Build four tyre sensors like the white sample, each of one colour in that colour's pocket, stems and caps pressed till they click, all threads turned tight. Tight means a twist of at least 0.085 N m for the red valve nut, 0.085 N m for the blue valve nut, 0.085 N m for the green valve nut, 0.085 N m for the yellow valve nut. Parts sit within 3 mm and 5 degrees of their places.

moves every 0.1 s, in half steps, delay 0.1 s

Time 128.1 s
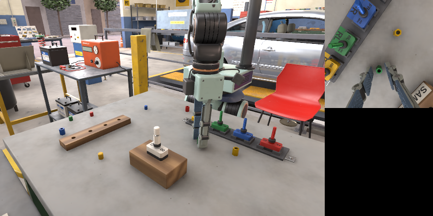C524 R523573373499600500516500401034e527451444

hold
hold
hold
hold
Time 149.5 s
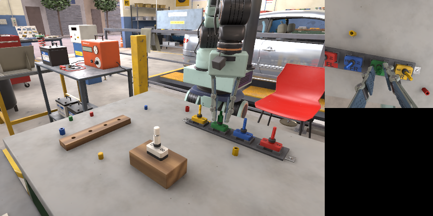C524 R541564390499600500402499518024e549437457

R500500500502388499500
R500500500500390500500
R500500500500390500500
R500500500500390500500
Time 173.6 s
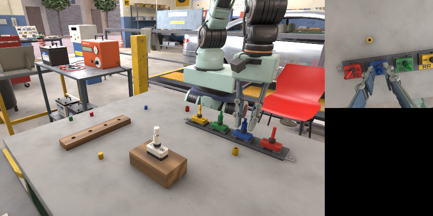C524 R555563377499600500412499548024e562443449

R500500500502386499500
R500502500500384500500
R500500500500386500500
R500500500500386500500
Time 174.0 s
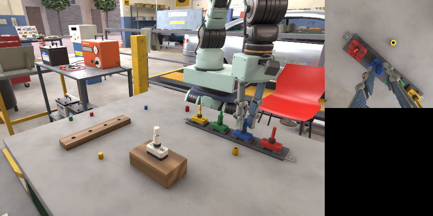C524 R555563377499600500403499475024e556443449

R500500500500386500500
R500500500500384500500
R500500500502384499500e476502498
R500500500502386499500
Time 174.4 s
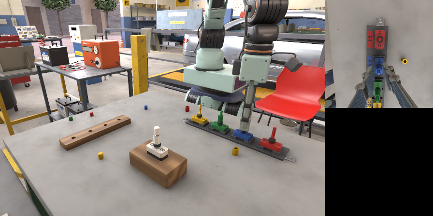C524 R555563377499600500458499409024e549443449

R500500500500386500500
R500500500500386500500
R500500500500384500500
R500500500500384500500
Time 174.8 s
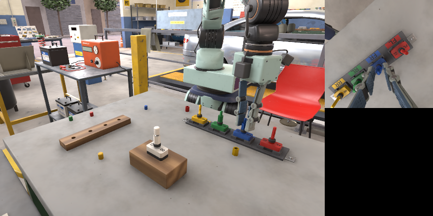C524 R555563377499600500552500414024e543444448

R500500500500412500500
R500500500500458500500
hold
hold
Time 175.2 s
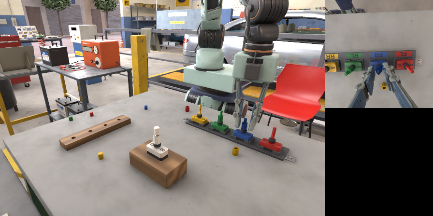C524 R555563377499600500587501451024e538445448

hold
R500500500500500500476
hold
hold
hold
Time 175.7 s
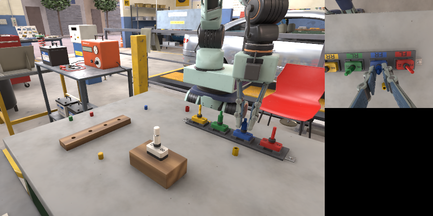C524 R555563377499600500587501451014e538445448

hold
hold
R500500500500526500500
R500500500500572500500
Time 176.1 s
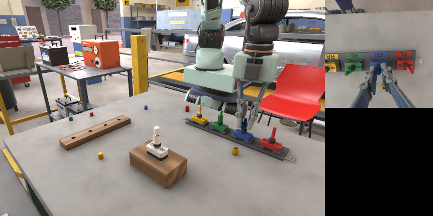C524 R555563377499600500586501448013e538445448

R500500500500604500500
R500500500500614500500
R500500500500614500500
R500500500500614500500
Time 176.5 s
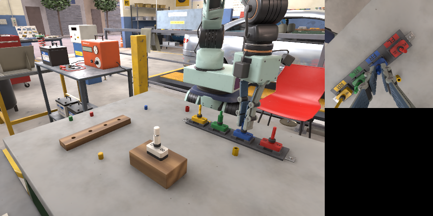C524 R555563377499600500526500403013e543444448

R500500500500616500500e538496501
R500502500500616500500
R500502500501614502500
R500502500501616502500
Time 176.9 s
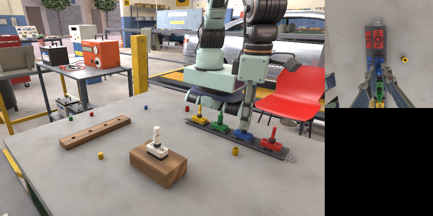C524 R555563377500600500452500412013e550443449

R500502500498614501500
R500502500498614501500
R499502498500616500500
R499502498500614500500
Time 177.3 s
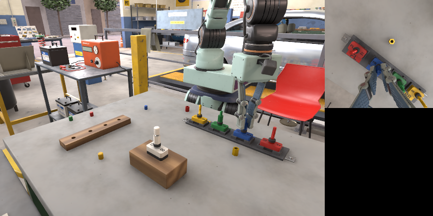C524 R555563377499600500400499492013e556442449

R499502498498614501500
R500502500498616501500
R500502500500614500500
R500502500500616500500e538506496
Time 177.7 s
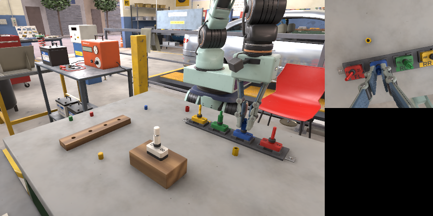C524 R555563377500600500429500571013e562443449

R500502500501616502500
R500502500501614502500
R500502500500614500500
R500502500500614500500
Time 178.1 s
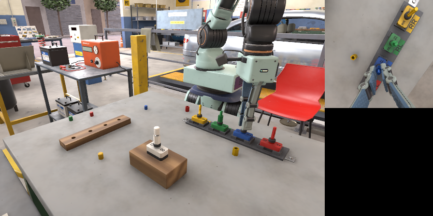C524 R555563377500600500498500600013e570444448

R500502500501614502500
R500502500501614502500
R500502500501590502500
R500502500500544500500
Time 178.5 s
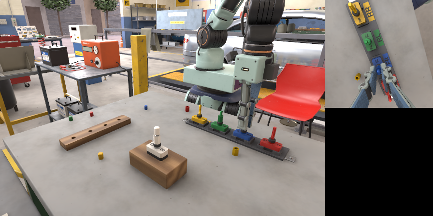C524 R555563377500600500580500559013e576446448

hold
hold
R500502500501498502511
hold
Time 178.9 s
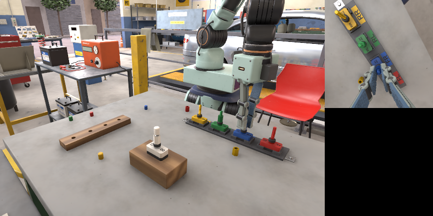C524 R555563377500600500586500550013e578447448

hold
hold
R500500500500492500500
R500500500500454500500
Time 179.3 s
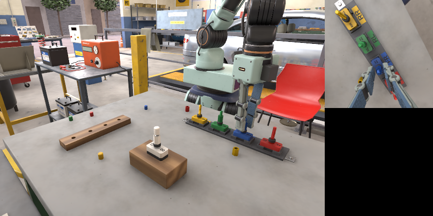C524 R555563377499600501586500551024e578447448

R500500500499412498500
R498498501499392498500
R498500501500392500500e474492502
R500500500500390500500
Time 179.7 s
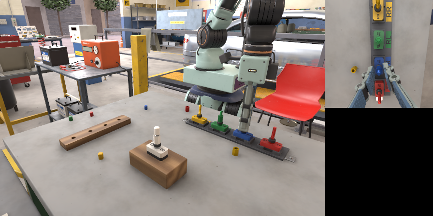C524 R555563377500600500537500593024e573445448

R502500499500390500500
R499498498500390500500
R500498500500390500500
R500500500500390500500
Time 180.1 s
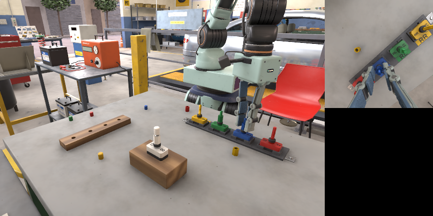C524 R555563377499600500466500594024e567444449

R500500500502390499500
R500500500502392499500
R500500500500390500500
R500500500500390500500
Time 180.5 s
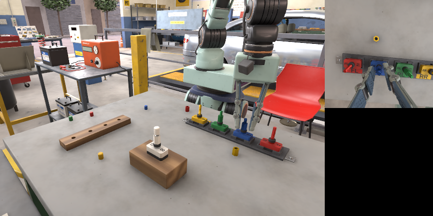C524 R555563377499600500404499527024e560443448

R500500500500390500500e478500501
R500500500500390500500
R500500500500390500500
R498500501500390500500
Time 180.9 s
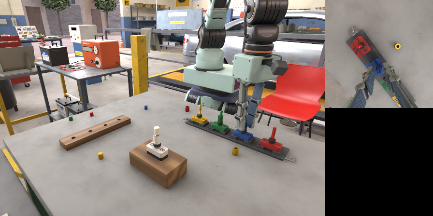C524 R555563377499600500415499447024e554443449

R500500500502390499500
R500500500502390499500
R500500500500400500500
R500500500500438500500
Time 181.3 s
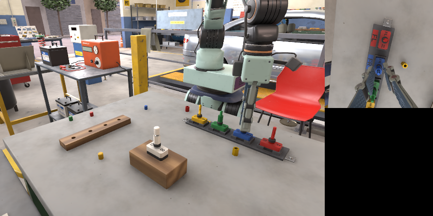C524 R555563377499600500473500404024e548443448

R500500500500476500500
hold
hold
R500500500500502500476
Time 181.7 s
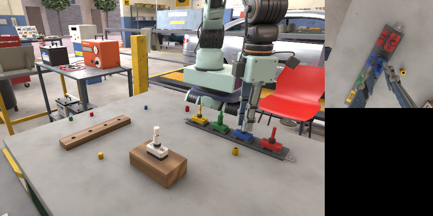C524 R555563377499600500501500400024e545443448

hold
hold
hold
hold
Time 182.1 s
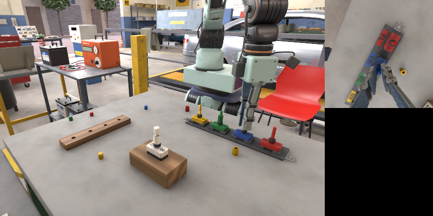C524 R555563377499600500501500400013e546443448

hold
R500500500500508500500
R501500502500546500500
R500500500500586500500
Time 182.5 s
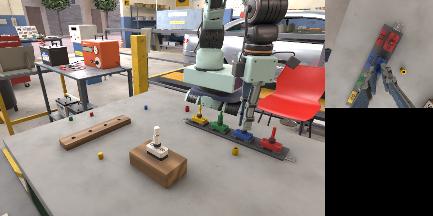C524 R555563377499600500494500400013e546443448

R500500500500604500500
R500500500500608500500e536496500
R500500500500606500500
R500500500498606501500
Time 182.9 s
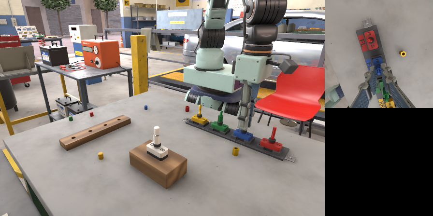C524 R555563377500600500425500434013e552443449

R500500500498608501500
R499502498500608500500
R499502498500610500500
R500502500500606500500
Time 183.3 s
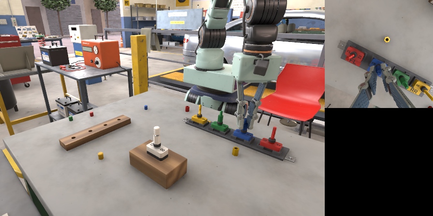C524 R555563377500600500400500509013e558443449

R500502500500608500500
R499502498500608500500
R499502498500606503500
R500502500500608503500
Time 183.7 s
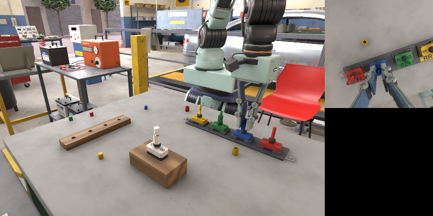C524 R555563377500600500431500572013e563443448

R498502501498608501500
R497502500500608500500e537508499
R499502498501608502500
R499502498500608503500
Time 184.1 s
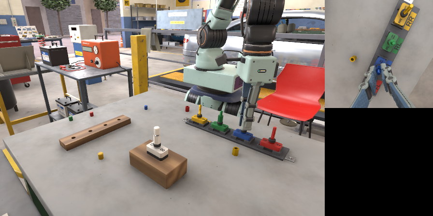C524 R555563377501600500516499599013e570444448

R500502500500608503500
R498502501500602500500
R500502500500564500500
R500502500500524503500
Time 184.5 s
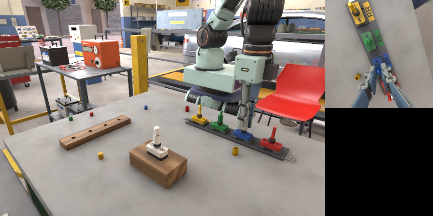C524 R555563377500600500575500566013e577447448

hold
R497502500500504500500
hold
R500502500500502500521
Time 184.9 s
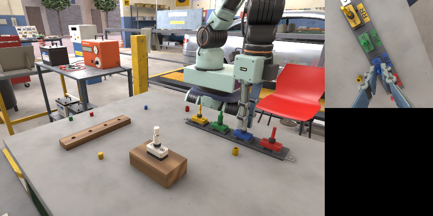C524 R555563377500600500581500558013e578447448

hold
hold
hold
hold
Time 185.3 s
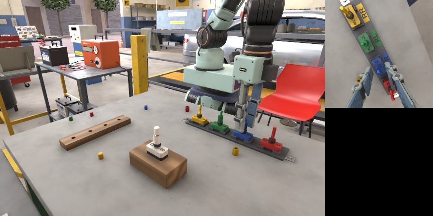C524 R555564377500600500582500558034e578447448

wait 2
Re490498500
Re480494500
Re476492501
R500486500
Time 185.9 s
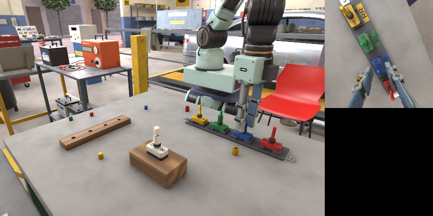C524 R555564377500600500582500558034e576446448

R498468501
R496446505500476500500
R493432513500442500500
R475440537500420500500
